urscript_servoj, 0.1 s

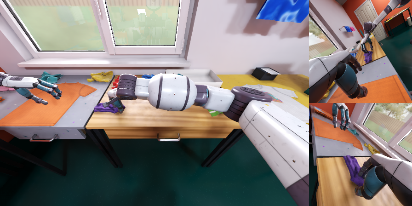R joints 112 19 -83 108 43 -66 53, 700 216 793, 10 10 -99, 75 64 14, 38, tips 21 29 153, 30 87 155, 6 87 154. L joints 101 75 -62 68 139 -84 -85, 708 584 852, 9 -33 -94, -26 90 -34, 60, tips 21 -18 153, 29 -98 155, 5 -98 155. Torso joints 266. Base. Head 0 42. Camera 265 0 1221, 74 0 -67, 0 -100 0
servoj([1.9534, 0.3356, -1.4523, 1.8908, 0.7465, -1.1453, 0.9287]) # right
rq_move(174) # right
set_thumb([0.021, 0.029, 0.153]) # right
set_index([0.030, 0.087, 0.155]) # right
set_middle([0.006, 0.087, 0.154]) # right
servoj([1.7604, 1.3107, -1.0736, 1.1908, 2.4321, -1.4699, -1.4896]) # left
rq_move(126) # left
set_thumb([0.021, -0.018, 0.153]) # left
set_index([0.029, -0.098, 0.155]) # left
set_middle([0.005, -0.098, 0.155]) # left
set_torso([0.266])
set_base([0.000, 0.000, 0.0000])
set_head([0.0011, 0.7321])

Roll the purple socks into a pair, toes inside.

servoj([1.9422, 0.3356, -1.4567, 1.8873, 0.7349, -1.1389, 0.9280]) # right
set_thumb([0.022, 0.029, 0.153]) # right
set_index([0.030, 0.087, 0.154]) # right
servoj([1.7617, 1.3094, -1.0727, 1.1853, 2.4286, -1.4746, -1.4906]) # left
rq_move(125) # left
set_base([0.000, 0.000, -0.0003])
